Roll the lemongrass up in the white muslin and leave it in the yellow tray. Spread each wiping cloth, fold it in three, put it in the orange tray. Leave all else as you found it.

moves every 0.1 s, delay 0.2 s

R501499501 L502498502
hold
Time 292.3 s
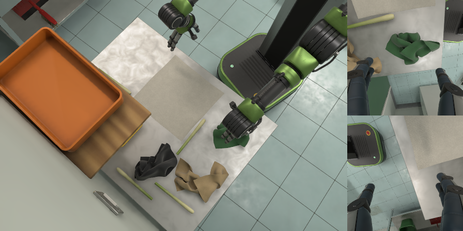C573 R511800433500600500418500443126t500425646i512574647m488574647e560714475 L564784325500600500582500557126t500575645i512426647m488426647e610697369

hold
hold
R501500502
hold
hold
R501499501
hold
L501499501
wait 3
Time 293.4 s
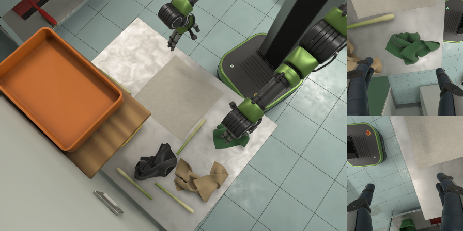C573 R511800433500600500418500443126t500425646i512574647m488574647e560714475 L564785325500600500582500557126t500575645i512426647m488426647e609696369

R499501510498500502500t500502500i500498500m500498500
R498503522497500504500t500511500i500489500m500489500
R496505538495500507500t500512500i500488500m500488500
R494505549493500510500t500511499i500489499m500489499
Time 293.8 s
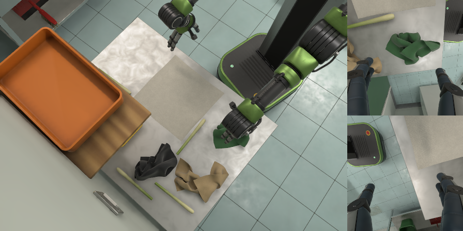C573 R511801435499600499418498443126t500427646i512572647m488572647e562716478 L564785324500600500582500557126t500575645i512426647m488426647e609696369

R493506555492500511500t500510499i500490499m500490499
R493507558492500512500t500511500i500489500m500489500
R493508558492500512500t500512500i500488500m500488500
R493508557493500512500t500512500i500487500m500487500
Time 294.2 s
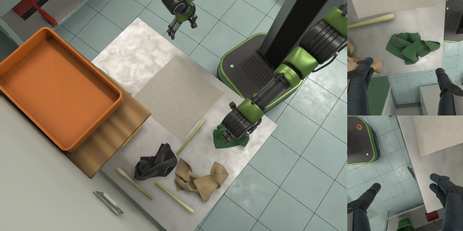C573 R508803451488599491419485444098t500442645i512556646m488556646e574724492 L564785325500600500582500557126t500575645i512426647m488426647e609696369

R493508557493500512500t500512500i500488500m500488500
R493508555493500512500t500512500i500488500m500488500
R494507546494500510500t500512500i500488500m500488500
R496505534496500507500t500501500i500499500m500499500
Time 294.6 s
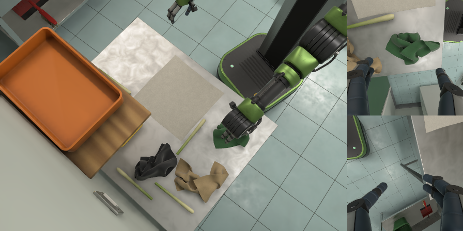C573 R505806470474595481422468446068t500457645i512542647m488542647e586728502 L564785325500600500582500557126t500575645i512426647m488426647e609696368

R498502519498500504500t500508499i500494499m500494499
Rt500504500i500497500m500497500
Rt500505500i500495500m500495500
Rt500505499i500496500m500496500
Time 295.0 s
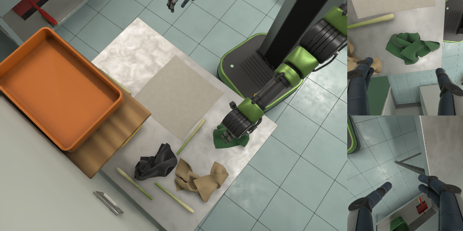C573 R504807481467591477425460448052t500465645i512534646m488534646e591729505 L564784325500600500582500557126t500575645i512426647m488426647e609696368

Rt500515496i500489498m500489498
Rt500504500i500497500m500497500
Rt500496502i500502501m500502501
Rt500492502
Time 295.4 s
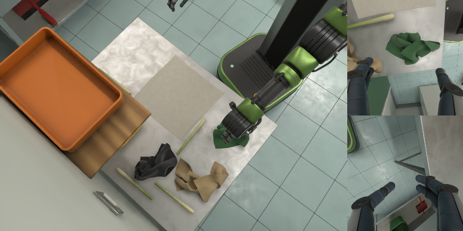C573 R503807481467591477425460448033t500476643i512526645m488526645e591729505 L564785325500600500582500557126t500575645i512426647m488426647e609696368

R501499501
Ri500501500m500501500
hold
hold
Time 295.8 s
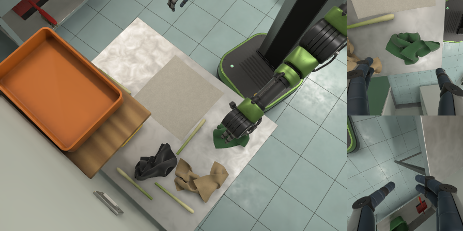C573 R504807481467591477425460448044t500469645i512530647m488530647e591729505 L564785325500600500582500557126t500575645i512426647m488426647e609696368

B502500501
B507499503
B514499506
B521498509
R499501499 B528498511
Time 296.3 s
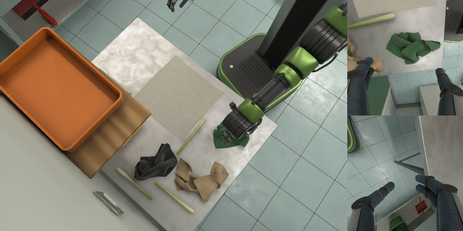C573 R501807479467591476426459447044t500469645i512530647m488530647e588729503 L563784323500600500582500558126t500575645i512426647m488426647e607696366

B534498514
R500500500 B540497517
B544497519
B548497520
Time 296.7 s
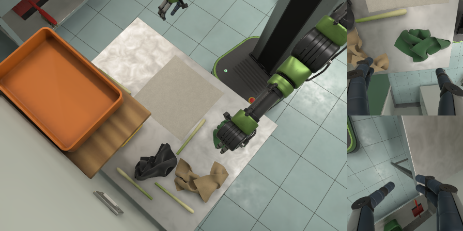C573 R488807465468591475428460444044t500469645i512530647m488530647e574729493 L556785312500600500579500561126t500575645i512426647m488426647e599695357

B550497521
B552496522
B553496522
B553496522
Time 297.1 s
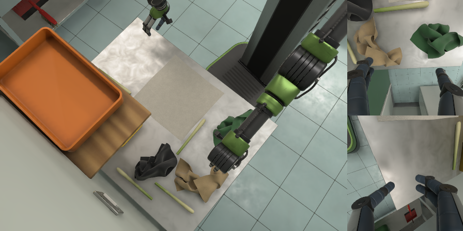C573 R471807443470591473432460439044t500469645i512530647m488530647e554729477 L548784294500600500575500566126t500575645i512426647m488426647e588696343

B551497521
B548497520
B545497519
B541497517
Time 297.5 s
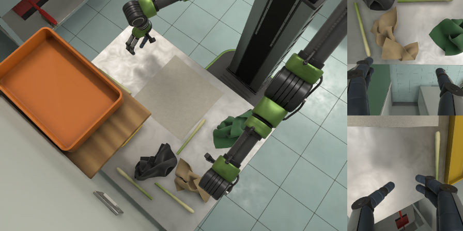C573 R453807420472592471436460435044t500469645i512530647m488530647e535729459 L540785276500600500570500571126t500575645i512426647m488426647e578696328

B536497515
B529498513
B523498510
B516498507
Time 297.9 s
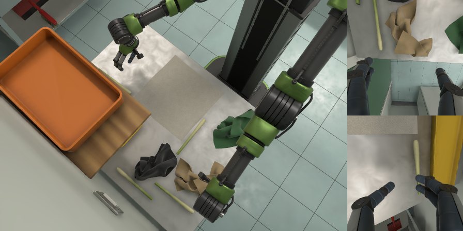C573 R442807402473592470439460432044t500469645i512530647m488530647e523729445 L536785263500600500567500574126t500575645i512426647m488426647e571696316

B509499504
hold
hold
hold
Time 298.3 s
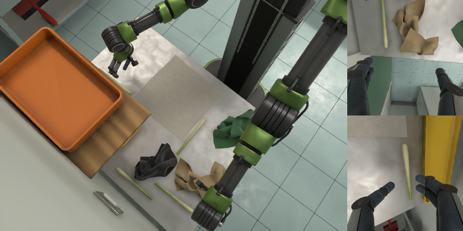C573 R439807397473592470440460431044t500469645i512530647m488530647e519729441 L535785259500600500566500575126t500575645i512426647m488426647e569697313

hold
hold
hold
hold
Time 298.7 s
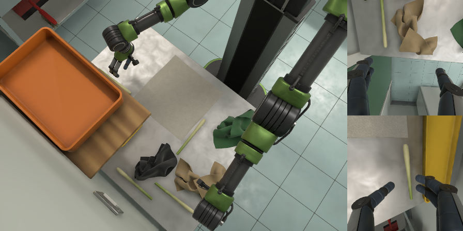C573 R440807397473591470440459431044t500469645i512530647m488530647e519729441 L536784260500600500566500575126t500575645i512426647m488426647e569696313

hold
hold
R498503497502500499500t500503500i500496500m500496500
R493509492504499497500t500505500i500495500m500495500
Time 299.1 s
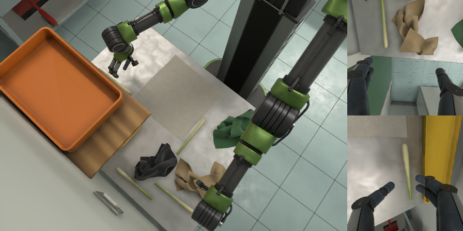C573 R440807397473591470440460431044t500469645i512530647m488530647e519729441 L535785260500600500566500575126t500575645i512426647m488426647e569696313

R487516486508498494500i500495500m500495500
R484521483511498491500t500505500i500496500m500496500
R486522484512498490500t500506499i500495499m500495499
R489521487512498491500t500502500i500498500m500498500
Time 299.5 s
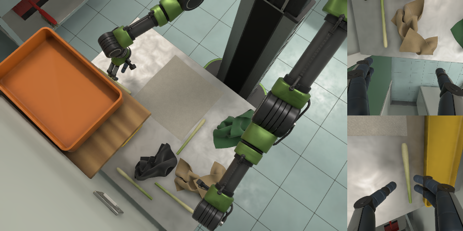C573 R436812393479595476439469427034t500474645i512525647m488525647e508727435 L536785260500600500566500575126t500575645i512426647m488426647e569696313

R494518492509498493500
R496516495507499495500
R499512498505500496500
R500508499503500497500
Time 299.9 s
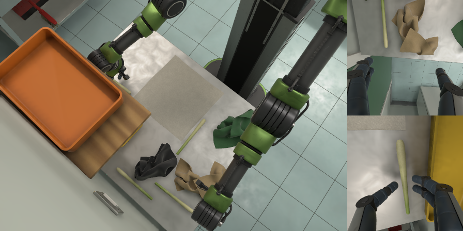C573 R433820390489599488438484423029t500477645i512523647m488523647e493720424 L535785259500600500566500575126t500575645i512426647m488426647e569696313

R500504500
hold
hold
R501500501500500500500
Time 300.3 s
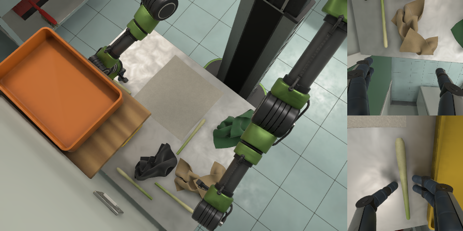C573 R433822389492599491438488423030t500476645i512523647m488523647e487717420 L535785260500600500566500575126t500575645i512426647m488426647e569696313

Rt500499501
hold
R501501501t500504501i500495500m500495500
R500502500t500505500
R500503500t500505500i500495500m500495500
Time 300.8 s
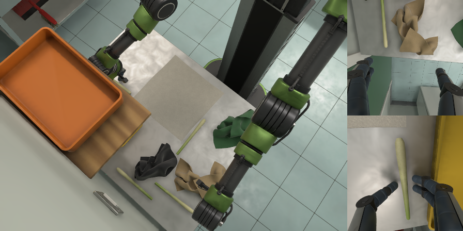C573 R433822389492599491438488423029t500477645i512523647m488523647e487717420 L535785260500600500566500575126t500575645i512426647m488426647e569696313

Rt500505500i500495500m500495500
Rt500504500i500495500m500495500
Rt500504500i500495500m500495500
Rt500504501i500495500m500495500
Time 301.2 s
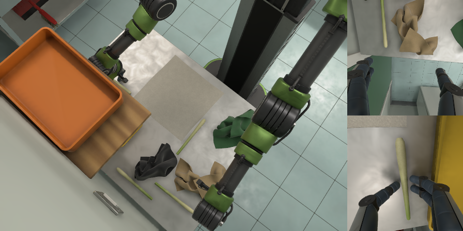C573 R433822389492599491438488423017t500483645i512516647m488516647e486716420 L536785260500600500566500575126t500575645i512426647m488426647e569696313

Rt500499501i500499500m500495500
Rt500502499i500497498m500497498
Rt500506497i500494497m500495497
Rt500510496i500492497m500493497
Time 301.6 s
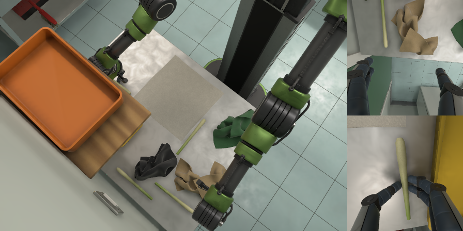C573 R432822389492599491438488423012t500484645i512514647m488513647e486716419 L536785260500600500566500575126t500575645i512426647m488426647e569696313

Rm500493497
hold
Rt500508497
Lt500496500i500504500m500504500
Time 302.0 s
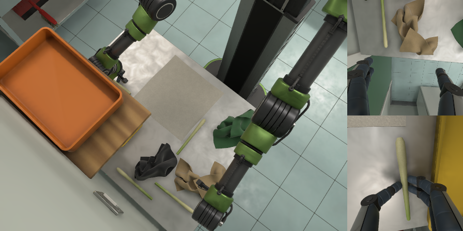C573 R432822389492599491438488423010t500486644i512513646m488513646e486716420 L535785260500600500566500575126t500575645i512426647m488426647e569696313

R501498501 L500499503500504500500t500488500i500512500m500512500
R503494502 L500499504499508500500t500488500i500512500m500512500
R511485504499501501500 L499499506498514500500t500489500i500511500m500511500
R523478507498501502500 L499499507498518500500t500489500i500511500m500511500
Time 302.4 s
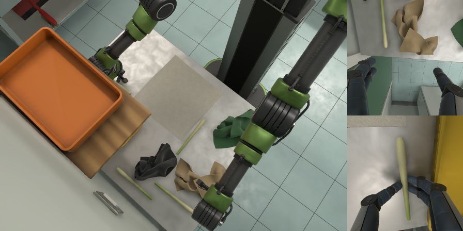C573 R432822389492599491438488423010t500486644i512513646m488513646e487717420 L535785260500600500569500572111t500565646i512437647m488437647e569697314

R540476507497501503500 L499499508498521500500t500489500i500511500m500511500
R552479506496502503500 L499500508497522500500t500489500i500511500m500511500
R560486502 L499501508497522500500t500489500i500511500m500511500
R563493497499501500500 L497501507497522500500t500489500i500511500m500511500
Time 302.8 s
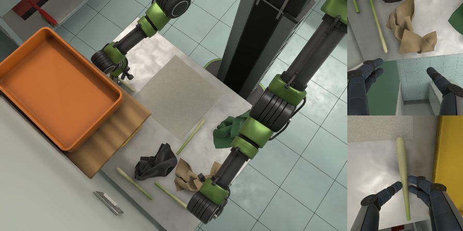C573 R443815391489599488437484424010t500486644i512513646m488513646e505725430 L534785262500600498584502555086t500552646i512449647m488449647e570703320

R563498493 L496501506497522500500t500489500i500511500m500511500
R562500491501500498500 L496501506498522500500t500489500i500512500m500512500
R562500490 L495501507498522500500t500488500i500512500m500512500
R563500489501501498500 L496501508497522500500t500488500i500512500m500512500
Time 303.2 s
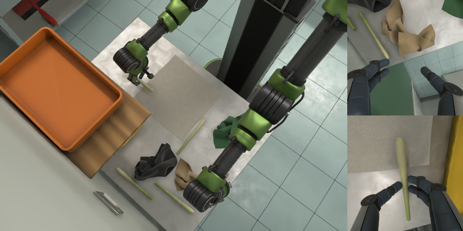C573 R465813389489599488436484425010t500486644i512513646m488513646e520729439 L533785264498600495595503531059t500539646i512462647m488462647e571707326

R563500489 L496500507497522500500t500497499i500502499m500502499
R562500488 L496500507497522500500t500489497i500509498m500509498
R562501487500500498500 L495501507497522500500t500497500i500502500m500502500
R560502486501500498500 L495501507497522500500t500489498i500508499m500508499
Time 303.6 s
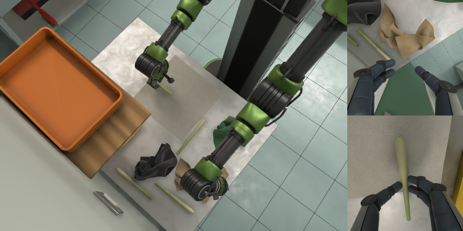C573 R486813384490599490435485425010t500486644i512513646m488513646e526729445 L531786266497600493600504504039t500528645i512472646m488472646e573712332

R554503487 L494501507497522500500t500500501i500501501m500501501
R547506489 L494501506498522500500t500494499i500505499m500505499
R538512492500500498500 L494501507498522501500t500503502i500500501m500500501
R529516494 L495501507497522501500t500503501
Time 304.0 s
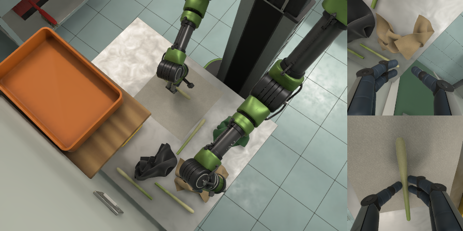C573 R505815380490599491435487425010t500486644i512513646m488513646e527729448 L529786268494599491597503478028t500522645i512477646m488477646e575716338

R518516496 L494501507497522500500
R509514498 L494501507497522500500
R503510500 L493501507498522499500
R501507500 L494501507498522499500
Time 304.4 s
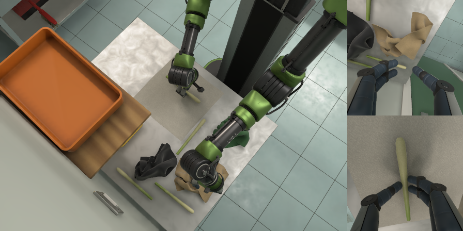C573 R513820378492599491435488425010t500486644i512513646m488513646e527729446 L527787270492599490588503453031t500525646i512477647m488477647e578719343

L493501506498522498500
L493501507497522498500
R500500501 L492501506497522498500
L492501507498522498500
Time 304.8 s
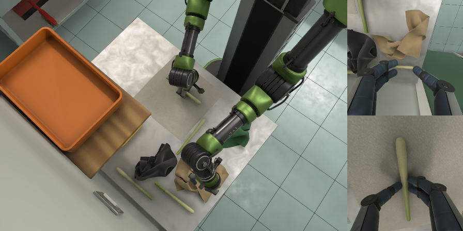C573 R513822377492599491435488425010t500486644i512513646m488513646e526729446 L524788272491599490572500431031t500525646i512477647m488477647e581721347

L492501506498522498500
L491501506498522498500
L491501506498522498500
L491501506498522498500
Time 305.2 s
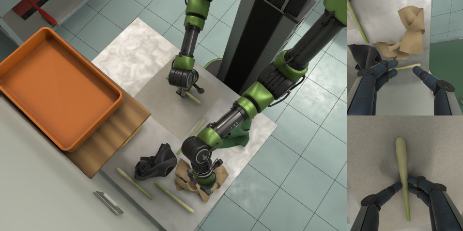C573 R513822378492599491435488425010t500486644i512513646m488513646e526729446 L521788274491599490552496414031t500525646i512477647m488477647e583722350

L490501506497522498500
L490501506497522498500
L490501506498521498500
L490501505498521498500
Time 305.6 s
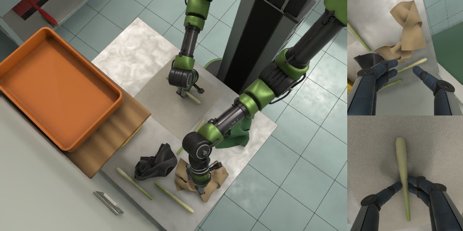C573 R513822377492599491435488425010t500486644i512513646m488513646e526729446 L517789276491599490527492404031t500525646i512477647m488477647e584724352

L489501505498522499500
L489501505498522499500
L489501506498522498500
Ri500492497 L488501506498522498500
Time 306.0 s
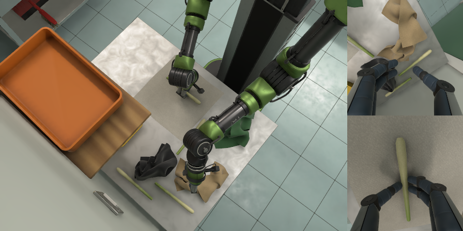C573 R512822377492599491435488425010t500486644i512513646m488513646e526729445 L514789277491599490501490401031t500525646i512477647m488477647e586724354

L488501505498522498500
L488501505498522498500
L488501505498522498500
L487501505498522498500
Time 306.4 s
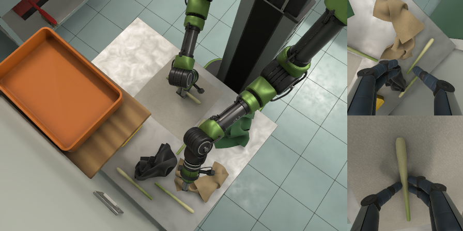C573 R512822378492599491435488425010t500486644i512513646m488513646e526729445 L509790279492599490475488404031t500525646i512477647m488477647e586724354

L487500505498522499500
L488500505498521499500
L490501504498517499500
L493501503499513499500
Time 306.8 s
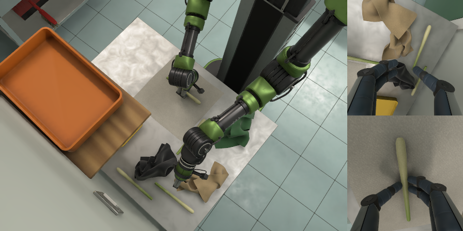C573 R512822377492599491435488425010t500486644i512513646m488513646e526729445 L505790281491599490450487414031t500525646i512477647m488477647e586724354

L496500502
hold
hold
hold
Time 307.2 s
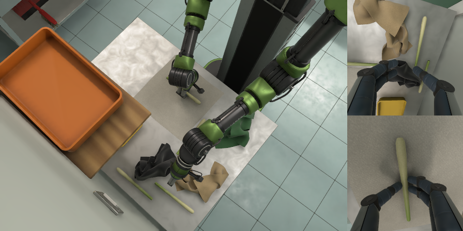C573 R512822377492599491435488425010t500486644i512513646m488513646e526729446 L503791281491599490440487421031t500525646i512477647m488477647e585724354

hold
hold
L501499502
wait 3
Rt500506498i500493497m500495498 L501499501
Rt500502499i500498499m500498499
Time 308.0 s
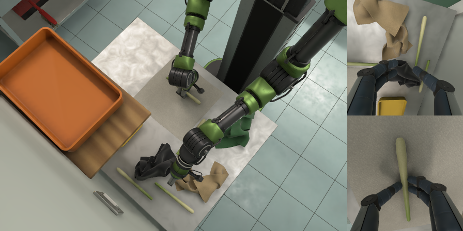C573 R512822378492599491435488425010t500486644i512513646m488513646e526729446 L503791282491599490441487421031t500525646i512477647m488477647e586724354

Rt500499500i500501500m500501500
Rt500498500i500502500m500502500
Rt500497500i500503500m500503500
Rt500496500i500504500m500504500
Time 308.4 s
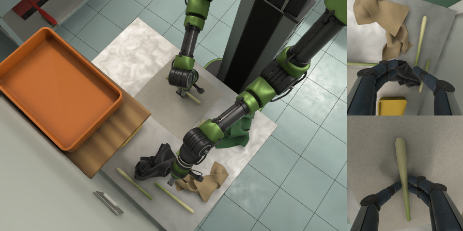C573 R512822377492599491435488425013t500484644i512514647m488514646e526729446 L503791282491599490441487421031t500525646i512477647m488477647e586724354

Rt500492500i500508500m500508500
Rt500494501
Ri500505500m500505500
Rt500498501m500503500
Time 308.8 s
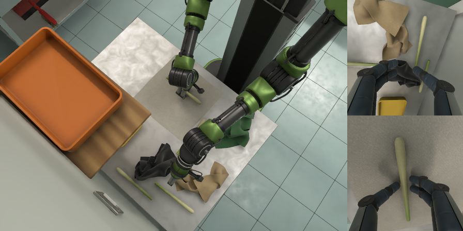C573 R512822378492599491435488425025t500478644i512520646m488519646e526729446 L503791282491599490441487421031t500525646i512477647m488477647e586724354

Rt500498501
hold
Rt500498501
Rt500497501
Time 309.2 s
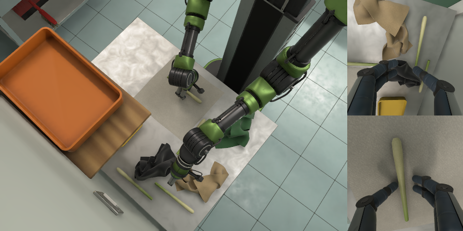C573 R512822377492599491435488425030t500477645i512523647m488523646e526729445 L503791282491599490441487421031t500525646i512477647m488477647e586724354

hold
hold
hold
R501495501499500501500
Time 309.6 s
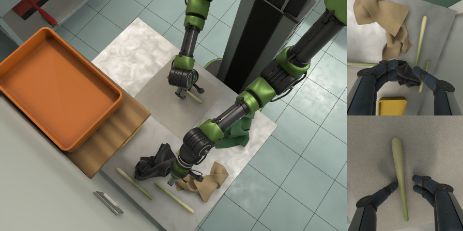C573 R512822377492599491435488425030t500476645i512523647m488524646e526729445 L503791282491599490441487421031t500525646i512477647m488477647e586724354

R501488502498500502500t500497500
R499478503496500503500t500499500
R495471506494500505500t500501500
R483471519492500507500
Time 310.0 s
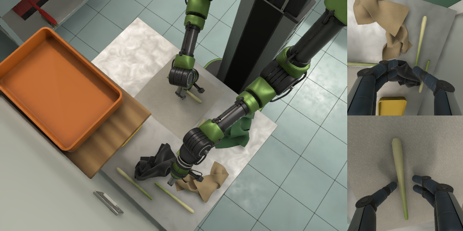C573 R512819378491599490435486425033t500474646i512523647m488524646e527729449 L503791281491599490441487421031t500525646i512477647m488477647e586724354

R470475531490500508500
R460480540490501509500
R456483543490501509500
R455485544491500509500
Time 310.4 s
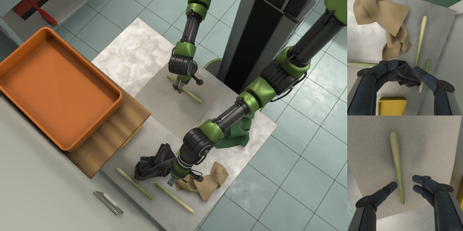C573 R505810384484597480437474427032t500475646i512523647m488524646e533727462 L503791282491599490441487421031t500525646i512477647m488477647e586724354

R454486544491500509500
R453487543491500509500
R453488543492500509500
R456489541493500509500
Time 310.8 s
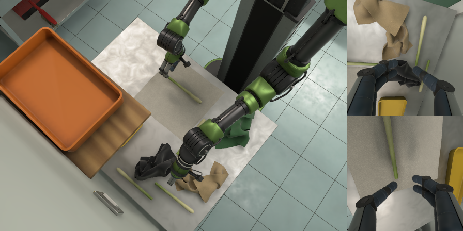C573 R489805399475592469439460431031t500475646i512523647m488524646e547724469 L503791282491599490441487421031t500525646i512477647m488477647e586724354

R470493529
R485496516498501504500
hold
hold
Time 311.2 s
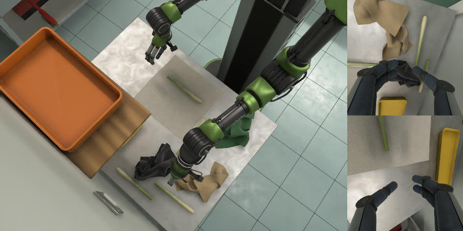C573 R476801411468587462443450435031t500475646i512523647m488524646e557722462 L503791282491599490441487421031t500525646i512477647m488477647e586724354

hold
hold
L501499501
hold
Re500505500 Le500506500
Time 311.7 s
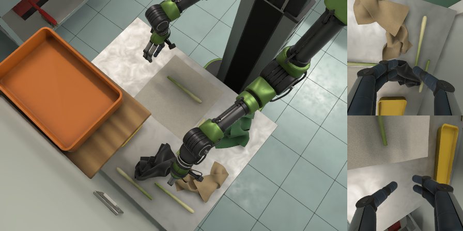C573 R475801411466586462443449435031t500475646i512523647m488524646e557722463 L503791282491599490441487421031t500525646i512477647m488477647e586724354

hold
hold
hold
hold
R495500494499500500500
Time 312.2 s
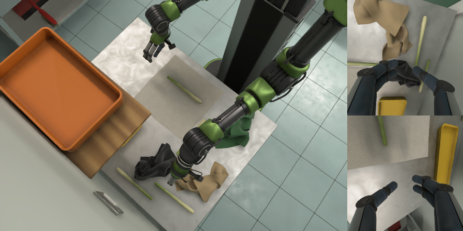C573 R475801411466586462443449435031t500475646i512523647m488524646e557723463 L503791282491599490441487421031t500525646i512477647m488477647e586726354

R488500486498500501500
R479500475497500502500
R473500467496499503500
R468500462494499504500
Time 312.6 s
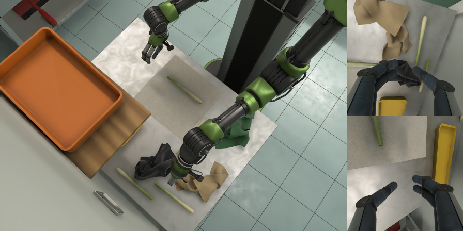C573 R472801407465585461444448436031t500475646i512523647m488524646e553725461 L503791282491599490441487421031t500525646i512477647m488477647e586726354

R466500462493500506500
R463500464491500508500
R461501468489500509500
R458502472488500510500
